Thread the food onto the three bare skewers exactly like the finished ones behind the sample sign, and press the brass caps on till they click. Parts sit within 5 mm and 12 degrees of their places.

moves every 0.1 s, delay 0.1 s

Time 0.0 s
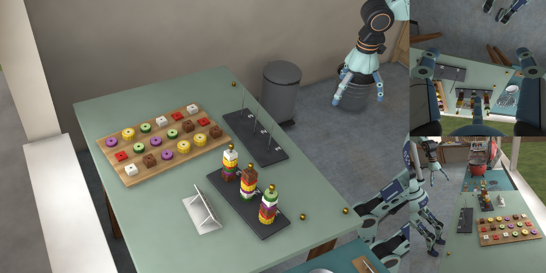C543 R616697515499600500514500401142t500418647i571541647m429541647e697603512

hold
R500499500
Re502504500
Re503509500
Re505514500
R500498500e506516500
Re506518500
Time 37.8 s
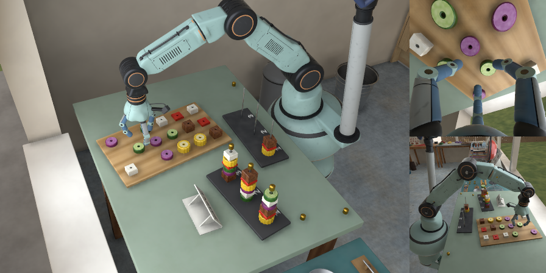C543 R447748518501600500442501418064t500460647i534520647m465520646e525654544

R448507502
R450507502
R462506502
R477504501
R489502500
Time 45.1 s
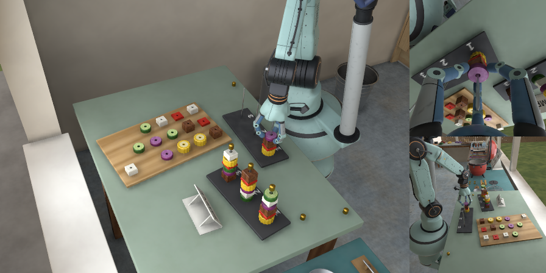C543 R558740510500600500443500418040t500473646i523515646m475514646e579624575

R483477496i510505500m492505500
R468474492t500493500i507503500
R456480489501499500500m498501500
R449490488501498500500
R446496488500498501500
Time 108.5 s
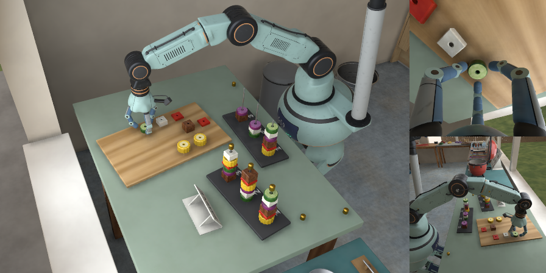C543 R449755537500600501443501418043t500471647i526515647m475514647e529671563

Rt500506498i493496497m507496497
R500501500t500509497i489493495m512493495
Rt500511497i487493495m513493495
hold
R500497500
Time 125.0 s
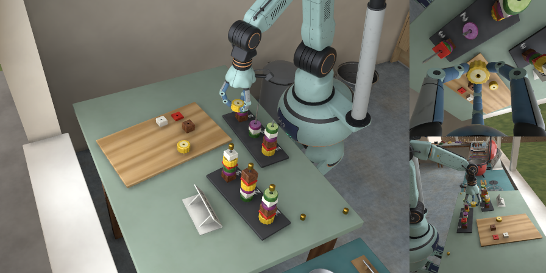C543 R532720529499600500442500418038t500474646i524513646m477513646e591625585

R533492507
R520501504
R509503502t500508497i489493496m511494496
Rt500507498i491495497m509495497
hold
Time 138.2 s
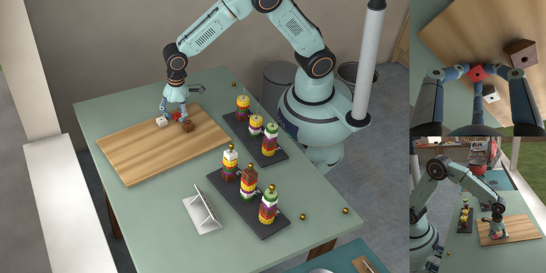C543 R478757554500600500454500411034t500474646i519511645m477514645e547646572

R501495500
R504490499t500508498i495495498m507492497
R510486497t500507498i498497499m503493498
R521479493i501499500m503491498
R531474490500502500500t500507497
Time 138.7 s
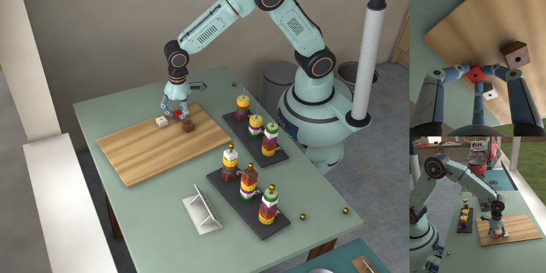C543 R479754554500600500454500411030t500474646i515509644m480515645e550644572

R537472489t500508497i500499500m505491497
R540472488500502499500t500509497i495498498m507490496
R542474487500503499500i494497497m509489495
R542475487t500510496i494497497
R542475487500502499500
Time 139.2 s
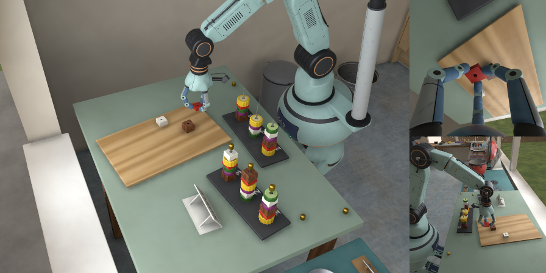C543 R500739547499600500450500413030t500474646i515508643m478514646e569632575

R543475487500503499500i496498498
R543476486500503499500m510489495
R543476486500502499500
R544477486500502499500
R544480486500503499500
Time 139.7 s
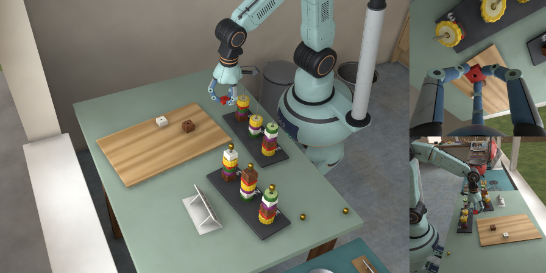C543 R523725539499600500446500416029t500475646i514508643m477513646e589626583

R544485486500503499500
R542489486500502499500
R532494490
R520497494500501499500
R510499496
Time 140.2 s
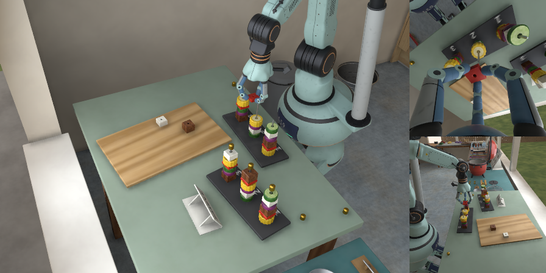C543 R545718532499600500443500418029t500475646i514508643m477513646e598624593

Rt500506498i502500501m506492497
hold
R500500500
Ri498500499m507493497
hold
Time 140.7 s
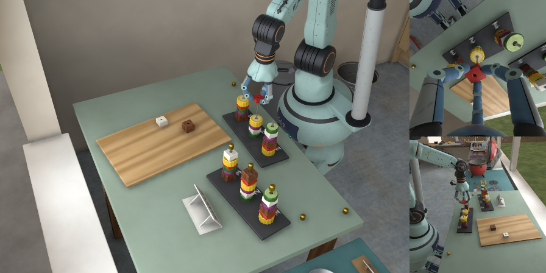C543 R548718531500600500442500418031t500475646i516508644m477513646e598624594

Rt500507497i497499499m508492496
Ri499500500m508491496
Rm508490496
R501502498501499500500t500508497i498499499
R502504496502499501500m508490495
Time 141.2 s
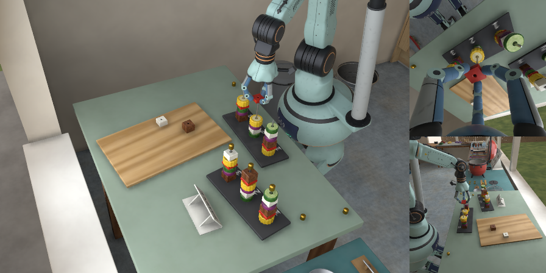C543 R548718531500600500443500418031t500474646i515508644m477513646e598624594

R502505497502499502500m509490495
R501505499t500509497
R501507499i497498499
R500510500
R500511500m510489495
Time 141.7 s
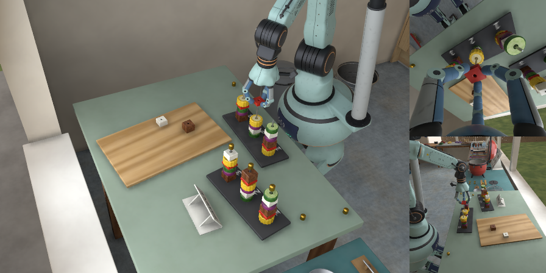C543 R548721530498600503444501417030t500474646i515508643m477513646e597624593

R500512500
R500522500500499500500
R500532500
R500530500
R500521500
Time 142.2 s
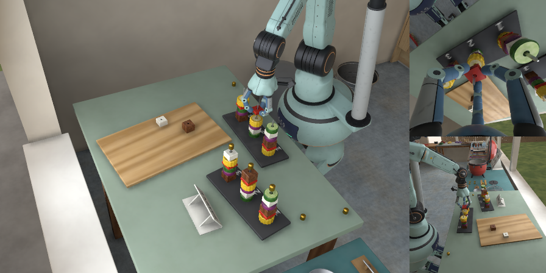C543 R548732530498600503444502417030t500474646i515508643m477513646e593625588

R500510501
R500503500
hold
Rt500510496i497498498m510489494
hold
hold
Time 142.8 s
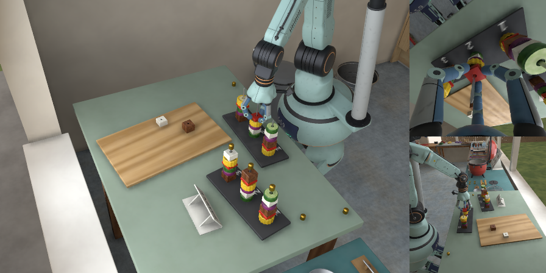C543 R548737530498600503444501417030t500474646i515508643m477513646e591625586

Rt500505499i498499500m505494498
R500499500t500500501i500500501m500500501
Rt500498500i502501500m498501500
R500498500t500496500i504502500m496502500
R499491500t500489499i513508501m491505499
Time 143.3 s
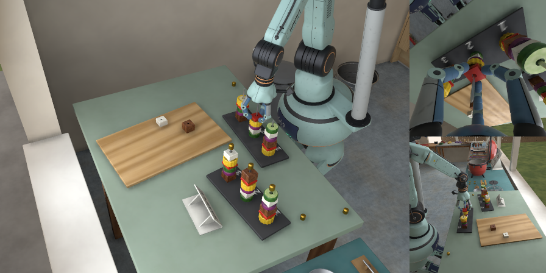C543 R548737530498600503444501417032t500473647i515508644m476514647e591625586

R496484501t500486500i516510503m488507500
R481486503t500491500i514509502m492504500
R464492504500499500500i509506501
R453503504500497499500
R448513506500497499500
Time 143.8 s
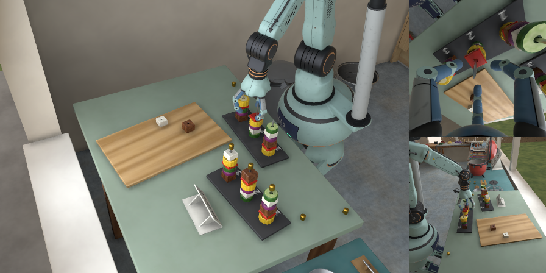C543 R543732531498600502445501417061t500460646i531517646m466520646e591625585

R447517507499497500500i502501500
R446517506499497500500
R445518506499497501500
R446519506500497501500i500500501
R448517506500497500500
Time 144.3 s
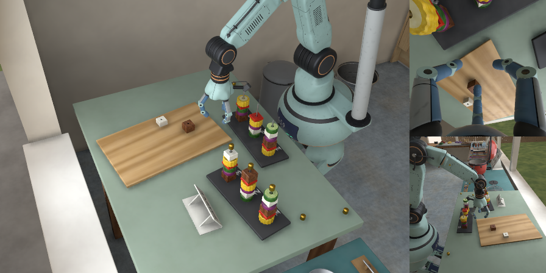C543 R511739535500600501450501413064t500460646i534520646m465520646e574631573

R450517506499497500500
R462513504
R476508502500499501500
R489504501
hold
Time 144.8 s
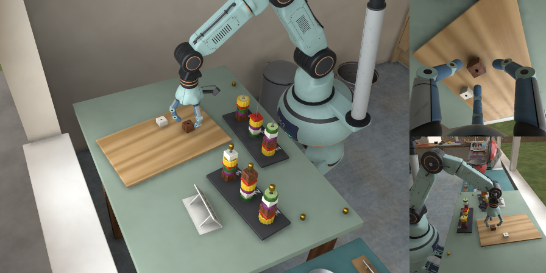C543 R490746538501600500453501412064t500460646i534520647m465520646e557640568

hold
R500500500
hold
hold
hold
R500510499t500511501i489494500m510495501
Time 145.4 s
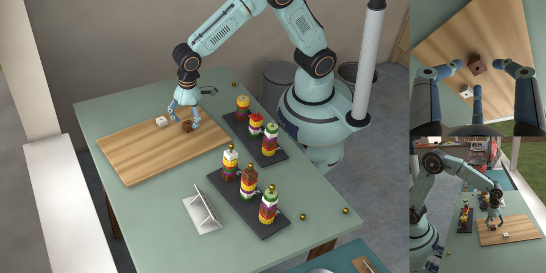C543 R488747538500600500454500411064t500460646i534520647m465520646e556641568

R500519499
R500517500t500512500i489494500m510494500
R500508500t500512500i490494500m511494500
R500503500t500505498i495497498m505497498
Rt500507497i492495496m509495496
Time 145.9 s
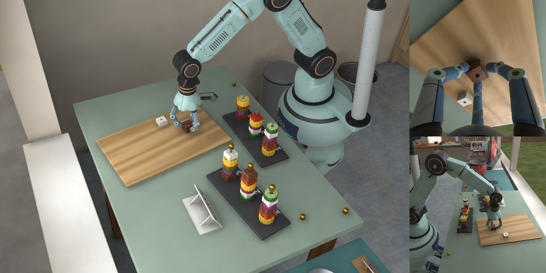C543 R488753538500600500454501411036t500474647i521512647m477514647e554643567

Rt500510495i489494494m513491493
Rt500511496
Rt500507498i495498498m507493497
R500499500
R500497500
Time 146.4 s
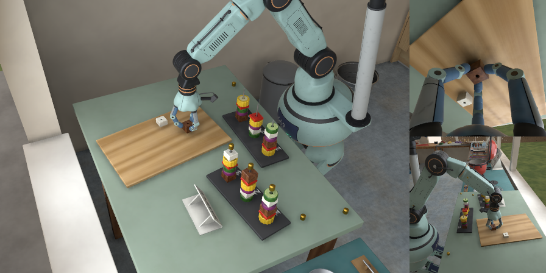C543 R488753538500600500454500411032t500475646i519511645m478513646e554643567

R501494500
R505491499
R512489499
R523481498500501500500
R532474497500502500500
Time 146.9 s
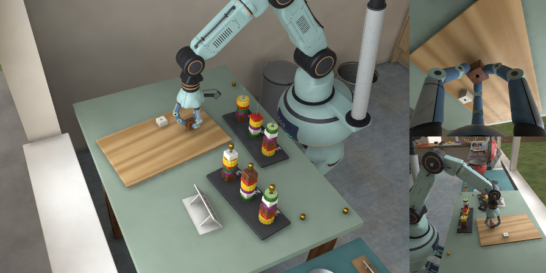C543 R492749537500600500454500411033t500475646i519511645m478513646e557641568

R539469496500503500500t500507497i495497498m508493496
R539468496500503500500t500508497i494496498m510492496
R540467496500503499500t500510496i492495497m511491495
R540468496m512491494
R539469496500502499500
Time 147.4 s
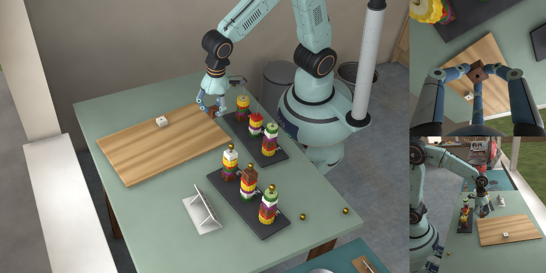C543 R513732535500600500449500414032t500475646i518511645m478513646e576630575

R539469496500503499500
R540470496500503499500
R542472496500503499500
R544478495501503499500
R543486495501503499500
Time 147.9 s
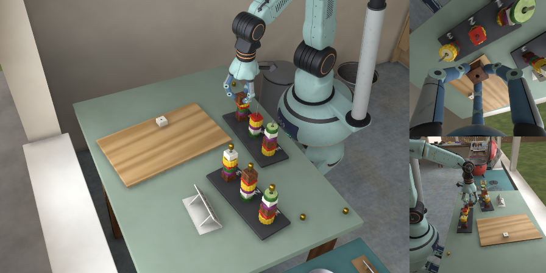C543 R535716532499600500445500417032t500475646i518511645m478513646e594625587

R532495496500502499500
R519501498m511490495
R509502499t500508497i494497498m509491496
Rt500507498i496498499m506492497
hold
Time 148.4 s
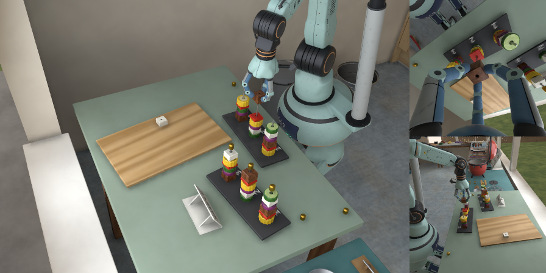C543 R548714531500600500443500418032t500475646i518511645m478513646e599624595

Ri496498498m507493496
Rt500507497
hold
hold
hold
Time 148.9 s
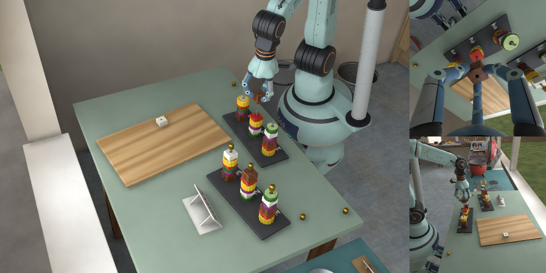C543 R548714531500600500443500418032t500475646i518511645m477512646e599624595

R500504501501501500500
R500508501502501499500
R500511501501500499500
R500511501
R500509501
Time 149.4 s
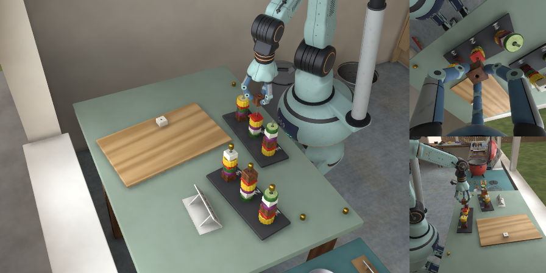C543 R548718531501600502442502418032t500475646i518511645m477512646e598624593

R500508500i497497499m508493497
R500518500
R500527500
R500525500
R500518500t500509496i494496497m510492495
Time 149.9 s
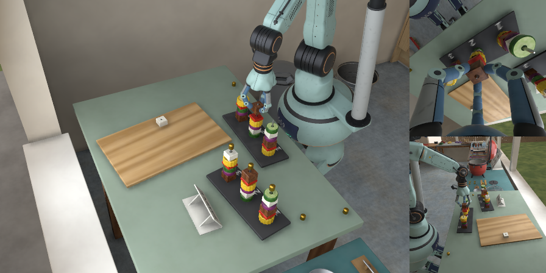C543 R548728531501600502442502418033t500475646i519511646m478513646e595624590

R500509500t500510496i493495497m511491495
Rt500507497i497498498m508493496
Ri497498499
hold
hold
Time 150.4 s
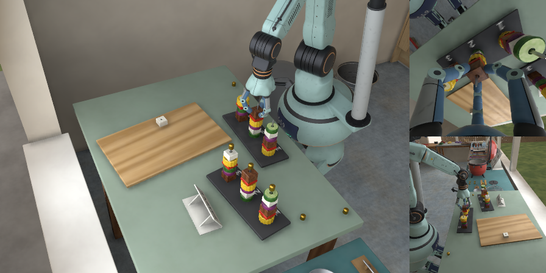C543 R548731531501600502442502418032t500475646i519511645m478513646e594624588

R500499500t500504499i498499499m504496498
Rt500500501i499500500m500499500
R500499500t500498500i502501500m498501500
R500498500t500496500i504502500m496502500
R500492500t500489499i512507500m491505500
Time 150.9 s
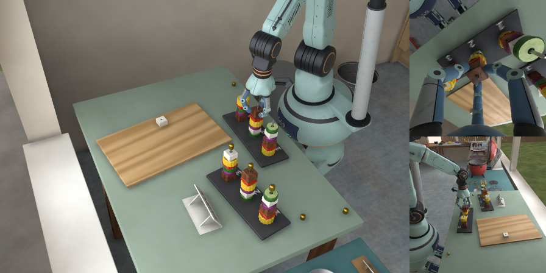C543 R548731531501600502442502418035t500473647i519511646m477514646e594624589

R498484500t500488500i512507501m490506500
R489478502t500492500m493504500
R478477504500499500500
R464491505500498500500i502501500
R455508506500498500500
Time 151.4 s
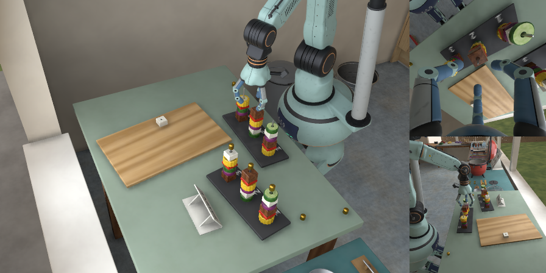C543 R541721533501600501443501418060t500462646i532518647m467519646e596624590

R451517507500498500500i501501500
R450519508500498501500
R450519508500497501500
R450519508500497501500
R450519507500498501500
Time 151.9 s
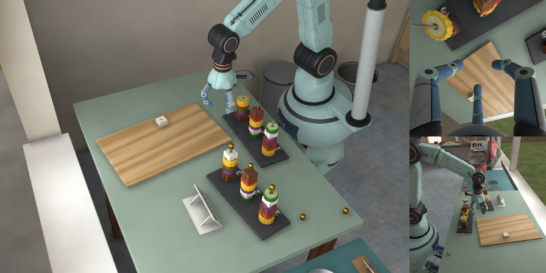C543 R514730537502600501447502415061t500462646i533519646m467519646e581628578

R450519507500498501500
R450519507500498502500
R450520508500497502500
R451519508
R450519507499498501500
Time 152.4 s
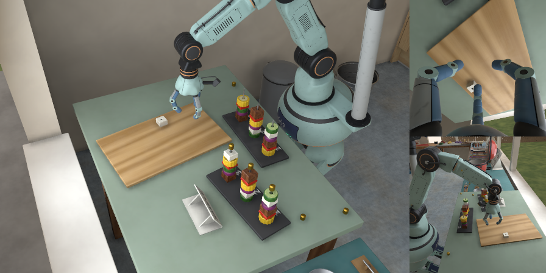C543 R490739541501600501451501413061t500462646i533519646m467519646e560638571

R453519507499497501500
R456518507
R466513505
R478509502500499501500
R490504501
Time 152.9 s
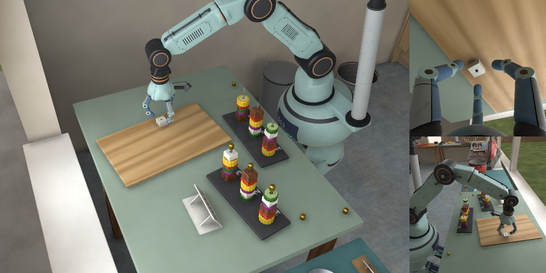C543 R466748545501600500453501412061t500462646i533519646m467519646e542652569

hold
hold
hold
hold
R501510499t500511500i490494500m509495500
R502519499
